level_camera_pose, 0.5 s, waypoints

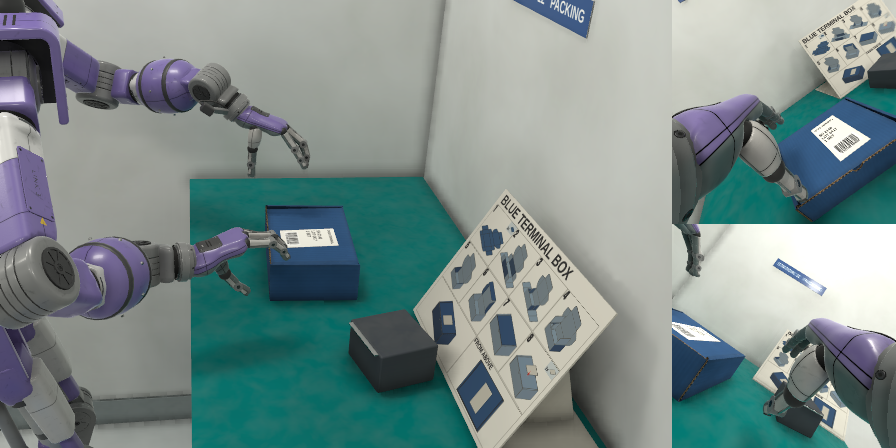R -88 684 1176, 68 67 30, 62 -74 27, 80, tips 15 -1 125, 21 94 126, 4 94 125, -13 95 121. L -84 629 1513, 25 96 -11, -97 25 3, 96, tips 15 11 123, 21 -104 125, 4 -104 126, -12 -105 122. Base. Camera 1646, 3 45 89, 100 -6 0
R478671544568567530562426527080t500500500i500500500m500500500r500500500 L479657628525596489403525503096t500500500i500500500m500500500r500500500 B500500500

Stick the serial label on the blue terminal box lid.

Rr500499500 L466654642534594489406534501096
